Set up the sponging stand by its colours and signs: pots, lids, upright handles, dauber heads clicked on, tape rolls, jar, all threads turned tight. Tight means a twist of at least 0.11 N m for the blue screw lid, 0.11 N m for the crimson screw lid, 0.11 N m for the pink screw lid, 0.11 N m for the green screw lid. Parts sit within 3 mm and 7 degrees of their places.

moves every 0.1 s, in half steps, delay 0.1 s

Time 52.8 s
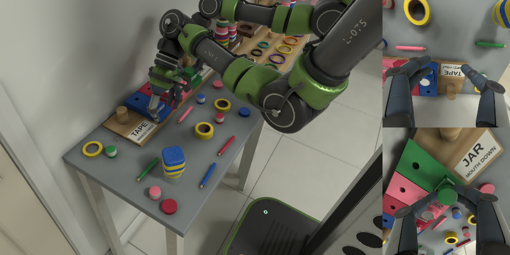C547 R501655469500600500598500521030t500477645i512521646m488526647e597587439 L487646404497600507451505413053t500535645i512466646m488465647e553590350

R504496493500500500500t500498500i500502500m500501500 L602526534566434510500t500498500i500501500m500502500
R506474495500486500500t500497500i500503500m500502500 L606526535568416503500t500491499i500507499m500507499
R510450501500468500500t500496500i500503500m500503500 L604526535567406494500t500502501i500500501m500500501
R526442512500434500500t500493500i500508500m500506500 L598524535559398485500t500502501
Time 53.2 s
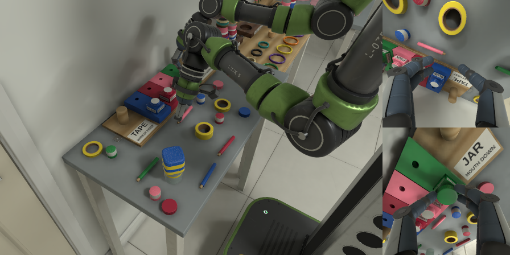C547 R502652469500600500596500528036t500473645i512524646m488528647e597588439 L503650411483591538489537408041t500529645i512471646m488471646e565593336

R541452521500404500500m500504499 L596522536551394476500i500498501
R556470530500384500500 L593522538542392467500i500499500m500499500
R561484532500378500500 L591520537532392460500
R560492529497390501500 L589520536521392454500
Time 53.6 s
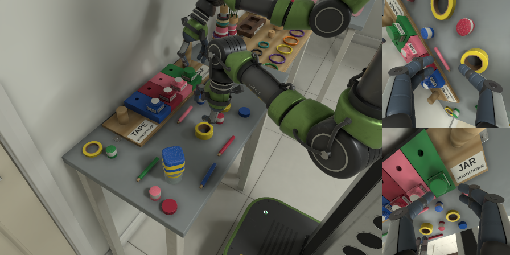C547 R509646473500600501565499576047t500467645i512531646m488532646e596586443 L517654418469583546547556431046t500532646i512469647m488469647e569593329

R555496526498410499500 L589520536512392449500
R539498516498442499500m500499501 L589518538500394446500
L591518539491398441500
L594518542480402437500
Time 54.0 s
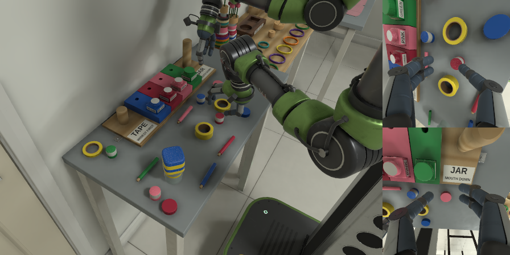C547 R516645476500600500531500595047t500467645i512531646m488532647e594585446 L532657424471591530590537475047t500532646i512468647m488469647e567593332

L595518544472410437500
L589516543467426444500
L578514537468444454500
L554508523478466470500
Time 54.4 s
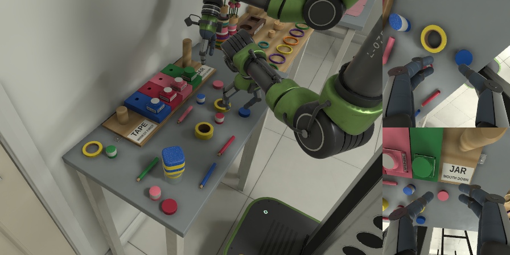C547 R516646477500600500529500596047t500467645i512531646m488531647e594585446 L546661430493600505599506516047t500532646i512468647m488469647e563592344

hold
L512500502
hold
hold
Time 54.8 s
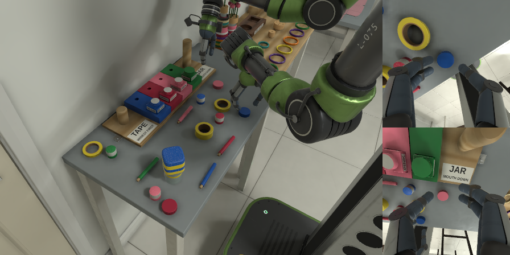C547 R516646476500600500530500596047t500467645i512531646m488531647e594585446 L550661431500600500597500523047t500532646i512468647m488469647e562592347

hold
L501518498
L501536498
L501544498
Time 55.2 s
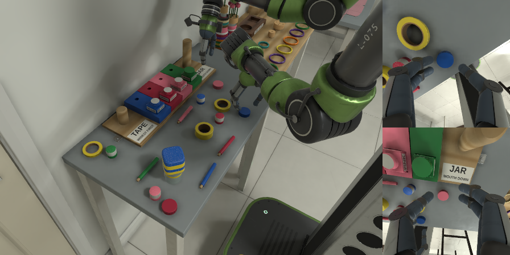C547 R516646476500600500530500596047t500467645i512531646m488531647e594585446 L550663431500600500597500523047t500532646i512468647m488469647e562592347

L501538498
L501524498
hold
hold
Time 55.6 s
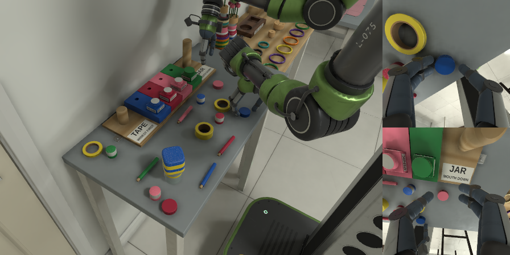C547 R516646477500600500530500596047t500467645i512531646m488531647e594585446 L550669431500600500597500523047t500532646i512468647m488469647e561591348

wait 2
Lt500495500i500505500m500505500
hold
Lt500495500i500505500m500505500
Lt500495500i500505500m500505500
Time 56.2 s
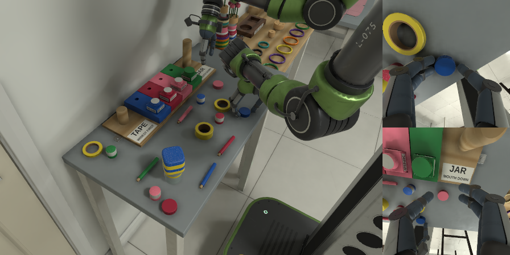C547 R516646476500600500530500596047t500467645i512531646m488531647e594585446 L550669431500600500597500523038t500528646i512473647m488473647e561591348

Lt500495500i500505500m500505500
Lt500498500i500505500m500505500
Lt500496499i500503499m500503499
Lt500488496i500508497m500508497
Lt500480493i500513496m500513496
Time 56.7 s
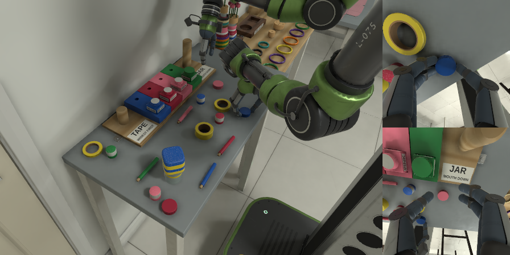C547 R516646476500600500530500596047t500467645i512531646m488531647e594585446 L550669431500600500597500523033t500526646i512475647m488476647e561591348

Lt500480492i500514495m500515495
L494484498500496500500i500515495
L484458497500490500500
L456430494500472500500t500482494i500516495m500516495
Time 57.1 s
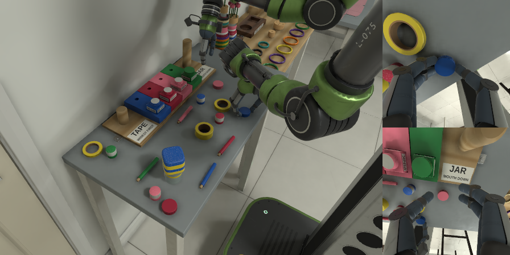C547 R516646477500600500530500596047t500467645i512531646m488531647e594585446 L550668431500600500597500523031t500523644i512475646m488476646e561592348

L421408492500446500500
L386402489500418500500
L363406489500394500500
L351426487500380500500
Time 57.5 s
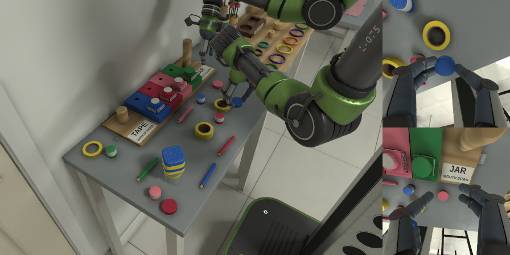C547 R516646476500600500530500596047t500467645i512531646m488531647e594585446 L533652430500600500580500560031t500524645i512475646m488476646e561592344

L345450485500374500500
L341472486500370500500
L337488486501370503500
L334504488501372503500
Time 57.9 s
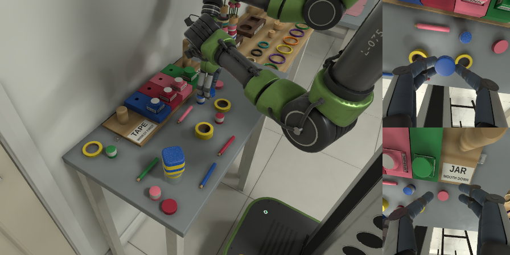C547 R516646476500600500530500596047t500467645i512531646m488531647e594585446 L507646428501600499520500598031t500524645i512475646m488476646e558592344

L330516488501380504500
L342522488501398504500
L363522490501422504500
L402518492501448503500
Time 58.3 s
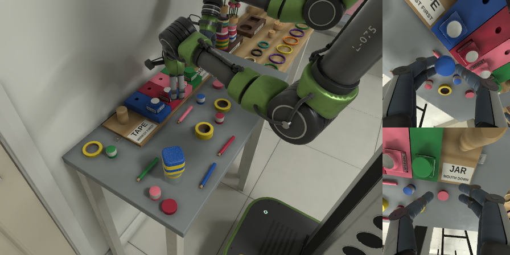C547 R516646476500600500530500596047t500467645i512531646m488531647e594585446 L484648427501600500465500594031t500524645i512475646m488476646e550590349

L445512495499472502500
hold
L494502498
hold
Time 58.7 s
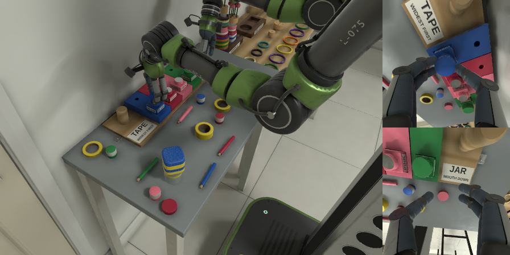C547 R516646476500600500530500596047t500467645i512531646m488531647e594585446 L474650426501600500450500586031t500524645i512475646m488476646e546589352

hold
L503504499
L503512499
L503520499
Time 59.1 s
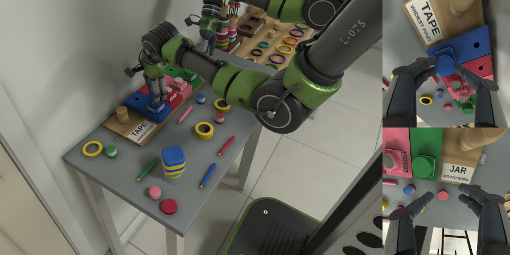C547 R516646476500600500530500596047t500467645i512531646m488531647e594585446 L474650426500600500450500586031t500524645i512475646m488476646e546589352

L503524499500502500500
L501518498500514500500
L501510498500532500500
L503502499502556501500
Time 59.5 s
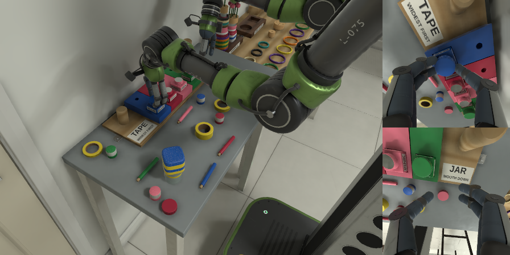C547 R516645476500600500530500596047t500467645i512531646m488531647e594585446 L474654426500600500456500590031t500524645i512476646m488476646e545588352

L503502499500576500500
L503502499500600500500
L503502499500618500500
L501502498502630501500
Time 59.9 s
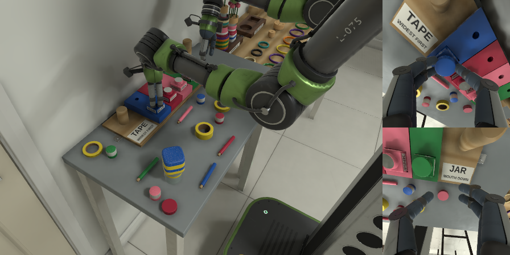C547 R516646476500600500530500596047t500467645i512531646m488531647e594585446 L474654426500600499504501600030t500524645i512476646m488476646e540586355

L503502499503634499500
L503502499503636499500
L503502499501636498500
L501502498501636498500
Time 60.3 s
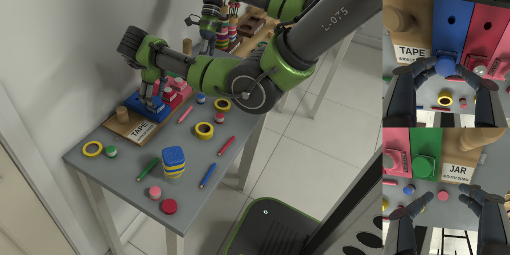C547 R516645476500600500530500596047t500467645i512531646m488531647e594585446 L474654426498600500565501576030t500524645i512476646m488476646e530580362

L501502498499636497500
L501502498499636497500
L501502496499636497500
L503500497499636497500
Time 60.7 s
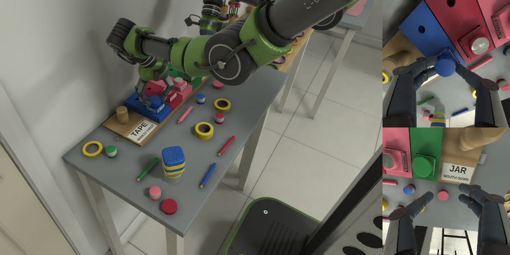C547 R517645476500600500530500596047t500467645i512531646m488531647e594585446 L474654426499600501599501510030t500524645i512476646m488477646e520570372

L503500497498638499500
L503500497498638499500
L503500499497638501500
L503500499497636501500
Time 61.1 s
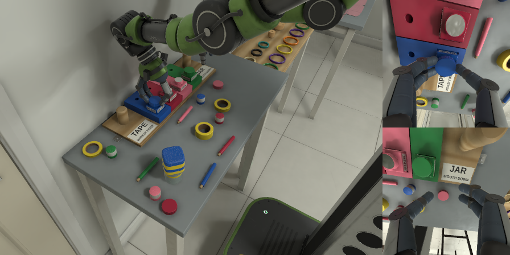C547 R516646476500600500530500596047t500467645i512531646m488531647e594585446 L474654425500600501579501438030t500524645i512477646m488477646e518563381

L503502499497636501500
L501502496497636501500
L501502498497638501500
L501502498497638503500
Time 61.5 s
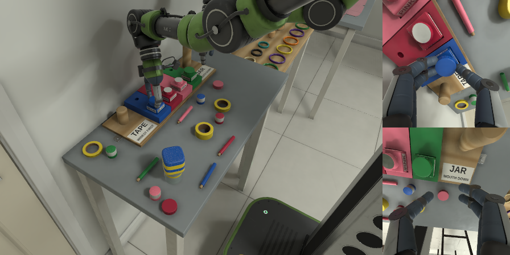C547 R516646476500600500530500596047t500467645i512531646m488531647e594585446 L474655425501600501505501400030t500524645i512477646m488477646e526569380

L501502498497638503500
L501502498499638504500
L501502498499636504500
L501502498499624504500
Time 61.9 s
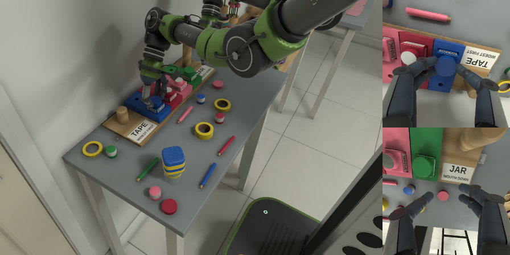C547 R516646476500600500530500596047t500467645i512531646m488531647e594585446 L474655426501600501441501419030t500524645i512477646m488477646e537579372

L501500498499608504500
L501500498499586502500
L501502498501566503500
L503502499501542503500
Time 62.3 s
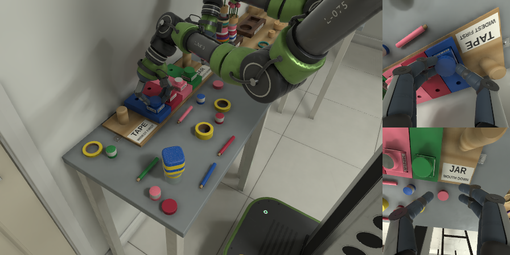C547 R516646476500600500530500596047t500467645i512531646m488531647e594585446 L474655426501600500406500465030t500524645i512476646m488477646e543584364

hold
hold
hold
hold
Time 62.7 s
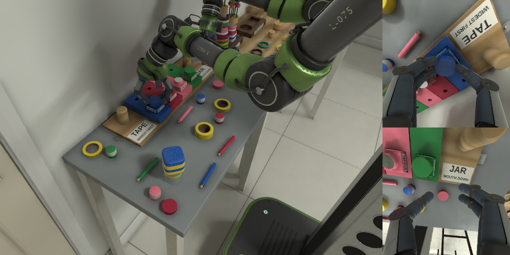C547 R516646476500600500530500596047t500467645i512531646m488531647e594585446 L474655426500600500402500478030t500524645i512476646m488477646e544585362

L501496498t500486496i500511497m500511497
L501494498500496500500t500495499i500504499m500504499
L501494498500482500500t500501500i500499500m500499500
L501494498500460500500t500502500i500498500m500498500
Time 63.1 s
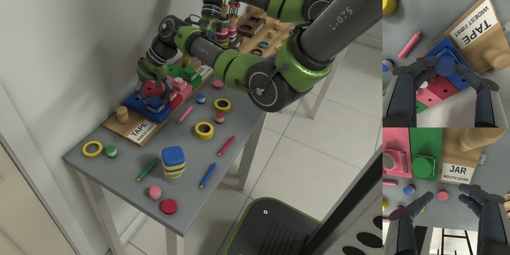C547 R516646476500600500530500596047t500467645i512531646m488531647e594585446 L474654426500600500403500475033t500526645i512475646m488476646e544585362

L503496499500432500500t500503500i500497500m500497500
L503496497500406500500
L503496499500386500500
L501498496500374500500
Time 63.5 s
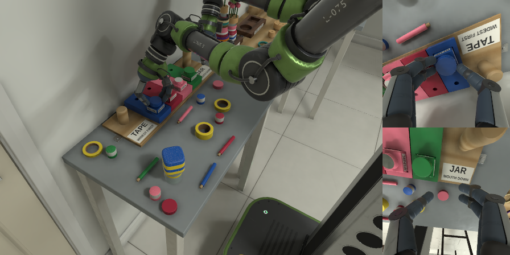C547 R516646476500600500530500596047t500467645i512531646m488531647e594585446 L474654426500600501424501435039t500529645i512473646m488473646e539581369

L501498496500366500500
L501496496497364501500
L501496496498362499500
L501494496498362499500
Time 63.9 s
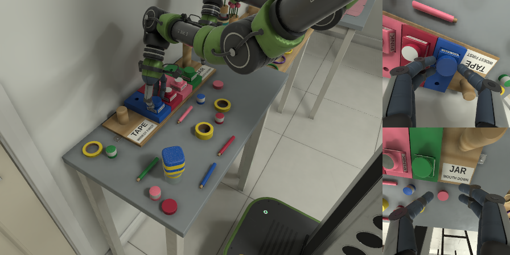C547 R516646477500600500530500596047t500467645i512531646m488531647e594585446 L474654426500600501490501400039t500529645i512473646m488473646e529571379

L502496494498362499500
L504496495498362499500
L504496495499362497500
L504496495501362498500m500499500
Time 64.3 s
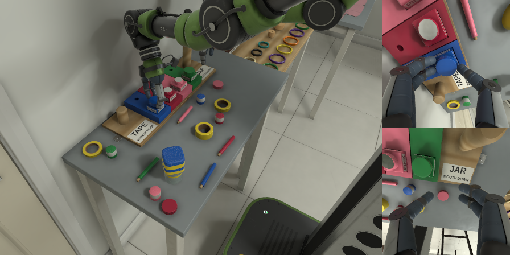C547 R516646477500600500530500596047t500467645i512531646m488531647e595585446 L474654426499600500563501423039t500529645i512472646m488473646e519563382

L503494497501362498500i500499500
L503496497501362498500t500501500
L503496497501362498500m500499500
L505498497501362498500
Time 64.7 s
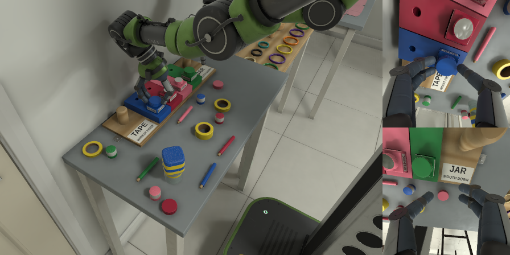C547 R516646476500600500530500596047t500467645i512531646m488531647e595585446 L474654426499600500599501490040t500530645i512472646m488472646e519569374

L505498497503362499500
L504496499503362499500
L504496499503362499500
L503496499503364499500
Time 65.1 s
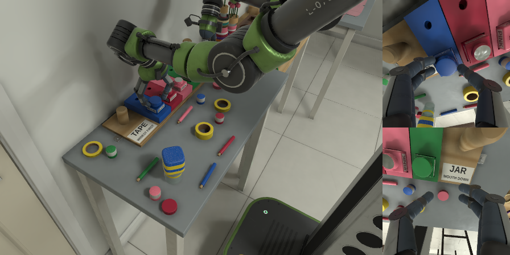C547 R516646476500600500530500596047t500467645i512531646m488531647e594585446 L474654426499600499578501563041t500530645i512472646m488472646e528579363

L503498499503368499500
L503498499503378499500
L504498501502398501500
L502498501502422501500
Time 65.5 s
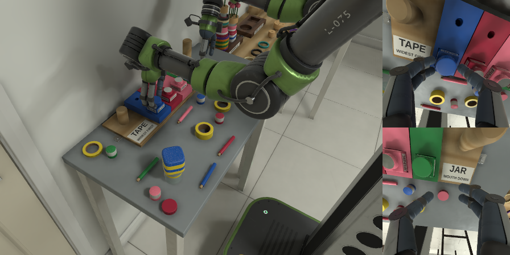C547 R516646476500600500530500596047t500467645i512531646m488531647e594585446 L474654426500600499513501599041t500530645i512472646m488472646e538585356

L502498501502450501500
hold
hold
hold
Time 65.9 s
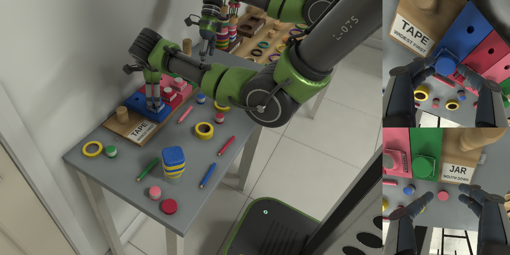C547 R516646476500600500530500596047t500467645i512531646m488531647e594585446 L474654426500600500497500600041t500530645i512472646m488472646e541587354

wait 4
L503498497
hold
hold
hold
Lt500496500i500503500m500504500
Li500504500
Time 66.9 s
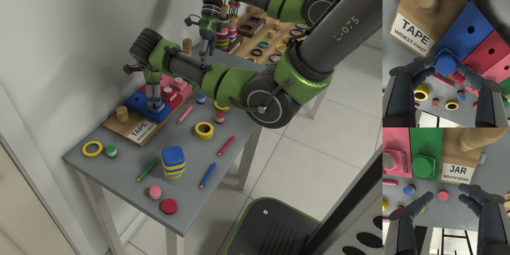C547 R516646476500600500530500596047t500467645i512531646m488531647e594585446 L474654426500600500497500600038t500528645i512473646m488473646e541587354

Lt500496500m500505500
Lt500496500i500504500m500504500
Lt500500501i500499500m500499500
Lt500493498i500505499m500505499
Lt500486495i500510497m500510497
Lt500480493i500515496m500515496
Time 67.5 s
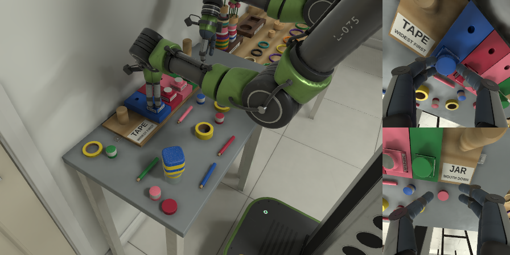C547 R516646476500600500530500596047t500467645i512531646m488531647e594585446 L474654426500600500497500600033t500525645i512475646m488476646e541587354

L503498499500502500500t500483494
L503500499500514500500t500483494i500516495m500515495
L503502499500532500500
L501502498500554500500
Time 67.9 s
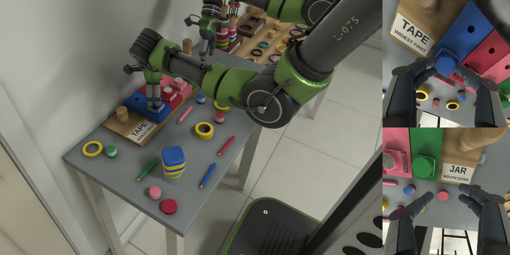C547 R516646476500600500530500596047t500467645i512531646m488531647e594585446 L475654426500600500504500600030t500524645i512475646m488477646e541587354

L501502498500576500500
L501502498500600500500
L501500498500618500500
L501500498500628500500
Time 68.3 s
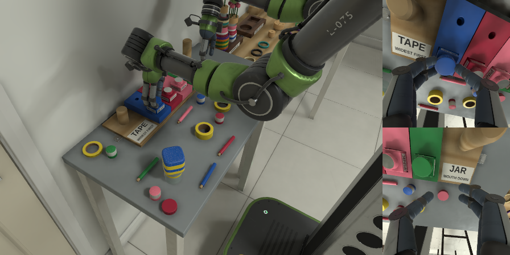C547 R516645476500600500530500596047t500467645i512531646m488531647e594585446 L475654426499600500544501590030t500524644i512475646m488477646e533583359

L501500498500634500500
L501500498501636498500
L503498497499636497500
L503498497499636497500
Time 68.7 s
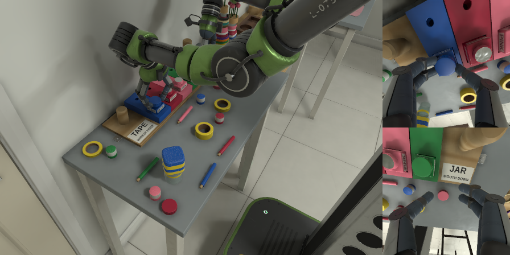C547 R516645476500600500530500596047t500467645i512531646m488531647e594585446 L474655425499600500596501526030t500524644i512476646m488477646e523574368

L503498499498636499500
L503498499498636499500
L503498499498636499500
L503498497498636499500
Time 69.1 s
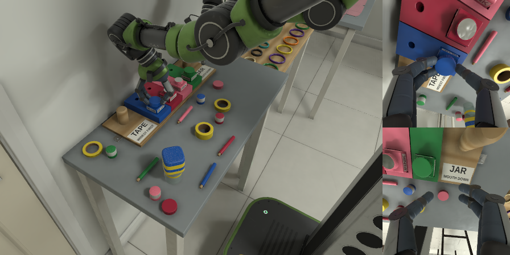C547 R516646476500600500530500596047t500467645i512531646m488531647e594585446 L474655425499600501592501461030t500524644i512476646m488478646e518565379

L503498497498636499500
L503498497497636501500
L503498497497638501500
L503498497497638503500
